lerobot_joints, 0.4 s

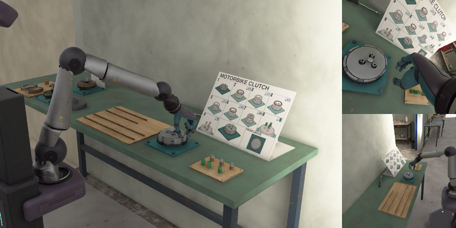R joints 30 18 2 96 16 31 -27, 550 -220 84, 0 -1 -100, 97 -23 1, 25, tips 15 27 124, 24 67 125, 6 68 125, -10 40 66, -21 39 60. Torso joints 540. Base. Camera -635 -1314 787, 66 66 -36, 70 -71 0
{"j1.pos": 30.4, "j2.pos": 17.9, "j3.pos": 2.1, "j4.pos": 95.8, "j5.pos": 16.0, "j6.pos": 30.8, "j7.pos": -26.8, "grip.pos": 26, "thumb_x.pos": 15.3, "thumb_y.pos": 26.9, "thumb_z.pos": 124.2, "index_x.pos": 24.0, "index_y.pos": 67.1, "index_z.pos": 125.1, "middle_x.pos": 6.1, "middle_y.pos": 67.5, "middle_z.pos": 125.5, "ring_x.pos": -9.9, "ring_y.pos": 39.9, "ring_z.pos": 65.8, "little_x.pos": -21.5, "little_y.pos": 39.2, "little_z.pos": 59.5, "t1.pos": 539.5, "forward.pos": 0.0, "left.pos": 0.0, "turn_left.pos": 0.0}

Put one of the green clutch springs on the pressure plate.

{"j1.pos": 34.5, "j2.pos": 23.0, "j3.pos": -5.1, "j4.pos": 91.4, "j5.pos": 15.3, "j6.pos": 29.7, "j7.pos": -19.9, "grip.pos": 27, "thumb_x.pos": 15.4, "thumb_y.pos": 26.7, "thumb_z.pos": 124.3, "index_x.pos": 23.9, "index_y.pos": 67.2, "index_z.pos": 125.9, "middle_x.pos": 6.1, "middle_y.pos": 67.6, "middle_z.pos": 125.5, "ring_x.pos": -9.9, "ring_y.pos": 39.8, "ring_z.pos": 65.8, "little_x.pos": -21.3, "little_y.pos": 39.2, "little_z.pos": 59.6, "t1.pos": 539.5, "forward.pos": -0.1, "left.pos": 0.0, "turn_left.pos": 0.0}
